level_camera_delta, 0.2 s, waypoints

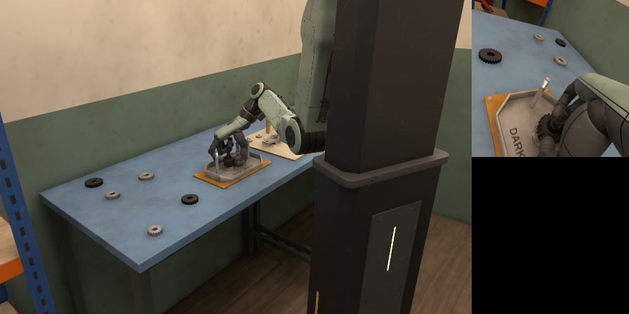R -36 562 1229, 0 99 -14, -100 0 0, 20, tips 22 29 128, 23 83 130, 8 54 76, -13 51 68. Base. Camera 593, -1 40 91, 100 2 0

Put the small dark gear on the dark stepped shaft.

R500502500500500500485t500503499i500496499m500500501r500499500 B501500499
